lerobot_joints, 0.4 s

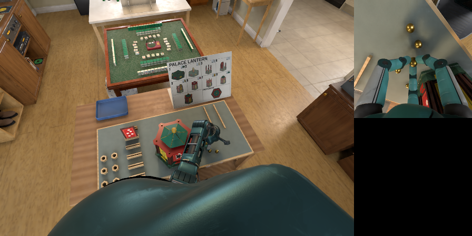R joints 57 18 70 -30 -61 -127, 287 -399 53, 0 1 -100, 18 98 1, 13, tips 0 -14 151, 13 8 152, -12 7 152. Torso joints 812. Base. Head -37 57. Camera 86 -42 893, 43 -33 -84, -60 -80 0
{"j1.pos": 56.5, "j2.pos": 17.8, "j3.pos": 69.6, "j4.pos": -30.3, "j5.pos": -60.7, "j6.pos": -127.1, "grip.pos": 8, "thumb_x.pos": 0.0, "thumb_y.pos": -14.0, "thumb_z.pos": 151.4, "index_x.pos": 13.5, "index_y.pos": 7.8, "index_z.pos": 152.0, "middle_x.pos": -12.2, "middle_y.pos": 7.1, "middle_z.pos": 151.8, "t1.pos": 811.8, "forward.pos": 0.0, "left.pos": 0.0, "turn_left.pos": 0.0, "pan.pos": -36.9, "tilt.pos": 57.1}

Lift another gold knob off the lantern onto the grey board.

{"j1.pos": 56.2, "j2.pos": 18.9, "j3.pos": 61.3, "j4.pos": -33.1, "j5.pos": -54.2, "j6.pos": -122.1, "grip.pos": 13, "thumb_x.pos": 0.0, "thumb_y.pos": -16.7, "thumb_z.pos": 152.0, "index_x.pos": 17.0, "index_y.pos": 9.6, "index_z.pos": 152.4, "middle_x.pos": -15.5, "middle_y.pos": 8.8, "middle_z.pos": 152.2, "t1.pos": 811.8, "forward.pos": 0.0, "left.pos": 0.0, "turn_left.pos": 0.0, "pan.pos": -36.9, "tilt.pos": 57.1}
